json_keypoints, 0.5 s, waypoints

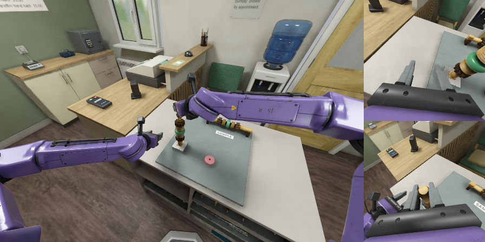R 549 43 298, 70 43 -57, 52 -85 -1, 25. L 538 164 128, 81 -14 -58, -17 -98 0, 47. Base. Camera 133 5 606, 73 5 -68, 6 -100 0
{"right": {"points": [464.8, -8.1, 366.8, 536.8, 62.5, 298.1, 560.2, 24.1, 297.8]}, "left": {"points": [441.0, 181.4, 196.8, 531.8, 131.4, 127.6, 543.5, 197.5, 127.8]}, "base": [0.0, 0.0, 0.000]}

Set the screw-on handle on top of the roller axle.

{"right": {"points": [465.9, -8.2, 354.1, 544.4, 52.0, 285.4, 554.8, 34.9, 285.3]}, "left": {"points": [441.3, 181.3, 196.6, 532.0, 131.3, 127.4, 543.8, 197.4, 127.6]}}
